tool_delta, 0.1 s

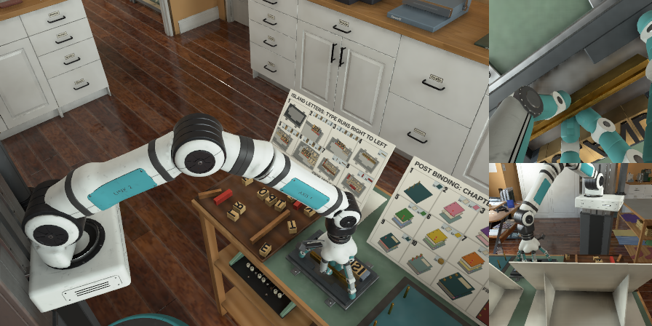R 199 1022 649, -1 100 0, 74 0 67, 10, tips 0 -13 147, 89 -29 145, 8 11 147, -8 10 147, -89 -29 145. Base. Camera 1057, -3 68 73, 100 5 0

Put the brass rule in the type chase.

R500500500500500500501t500499500i500500500m501501500r499501500l499500500 B500500500
